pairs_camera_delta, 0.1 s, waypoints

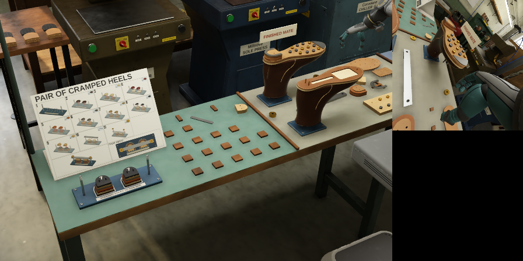R 648 -347 2055, 1 81 59, -92 -23 33, 58, tips 13 4 105, 18 75 106, 3 74 105. Base. Camera 1133, -2 -81 -59

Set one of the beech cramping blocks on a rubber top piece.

position x=+30 y=+45 z=+56 rotation rx=-0.1 ry=-2.9 rz=-2.1 grip=+1 thumb thumb_x=+0 thumb_y=+0 thumb_z=+0 index index_x=+0 index_y=+1 index_z=+0 middle middle_x=+0 middle_y=+0 middle_z=+0 | base forward=+0 left=+0 turn_left=+0.0
